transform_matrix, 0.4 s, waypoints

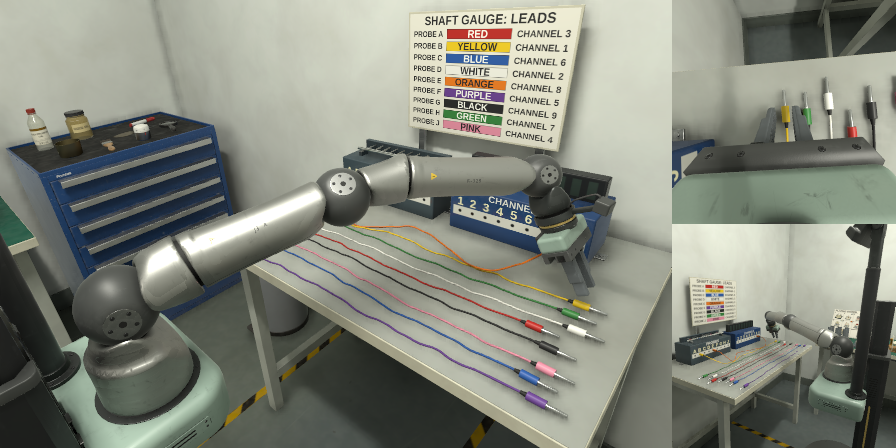R 684 -455 52, 1 -50 -87, -100 -1 0, 22. Base. Camera -68 -597 557, 60 64 -47, 70 -71 -7
matrix: 0.005 -1.000 0.005 0.684 -0.865 -0.007 -0.501 -0.455 0.501 -0.002 -0.865 0.052; gripper: 0.022
base: 0.000 0.000 0.000

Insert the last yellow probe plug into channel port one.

matrix: 0.012 -1.000 0.009 0.683 -0.865 -0.015 -0.501 -0.453 0.501 -0.002 -0.866 0.016
